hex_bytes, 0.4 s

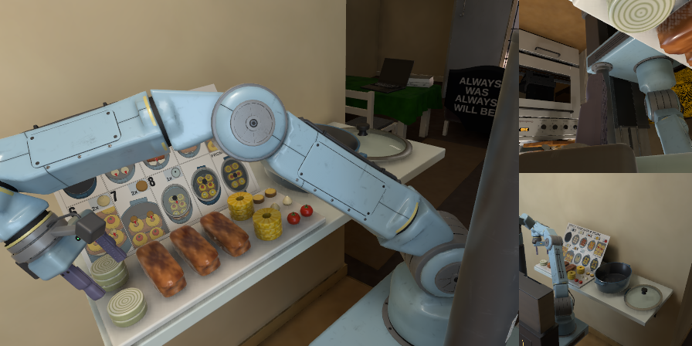R -265 322 329, 43 90 -2, 3 1 100, 64. Camera 432, -5 46 89, 99 11 0

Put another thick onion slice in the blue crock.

8E0836A028008008001C5
